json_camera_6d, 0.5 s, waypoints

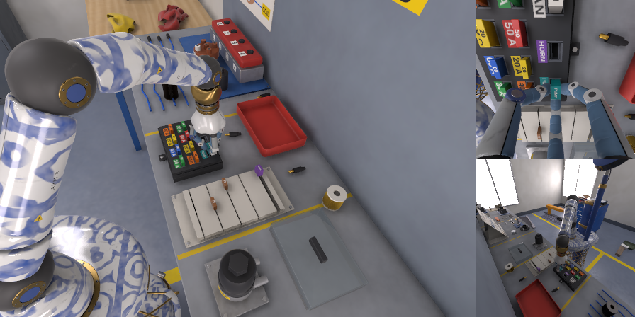R -83 -35 811, -4 64 77, 99 13 -6, 11, tips 0 -15 146, 12 8 146, -10 6 145. Camera 677, 5 -63 -77
{"arm": {"position": [-0.083, -0.035, 0.811], "rotation": [0.136, -0.761, 0.634, 0.990, 0.128, -0.059], "gripper": 0.011, "thumb": [0.000, -0.015, 0.146], "index": [0.012, 0.008, 0.146], "middle": [-0.010, 0.006, 0.145]}}

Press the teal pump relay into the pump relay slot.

{"arm": {"position": [-0.083, -0.027, 0.814], "rotation": [0.141, -0.824, 0.548, 0.989, 0.141, -0.042], "gripper": 0.034, "thumb": [0.000, 0.018, 0.123], "index": [-0.025, -0.016, 0.109], "middle": [0.024, -0.014, 0.112]}}
